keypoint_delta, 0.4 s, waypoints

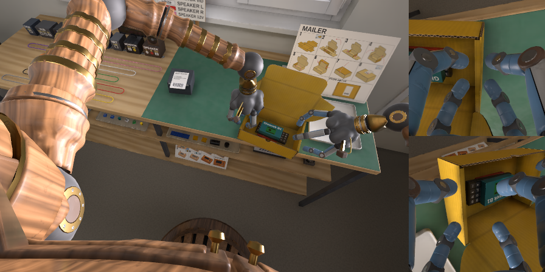R 392 670 405, -56 79 26, -20 -43 88, 79, tips 0 -50 179, 49 0 179, 0 49 179, -50 0 179. L 173 691 505, 12 99 1, -94 12 -33, 40, tips 0 30 179, 29 0 179, 0 -30 179, -30 0 179. Base. Camera 1541, 0 86 52, 100 0 0

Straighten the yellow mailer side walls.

R499524500498500500498500500t500500499i500500500m500500500r500500500 L501522502525496505471504487t500487499i488500499m500514500r512500499 B500500500
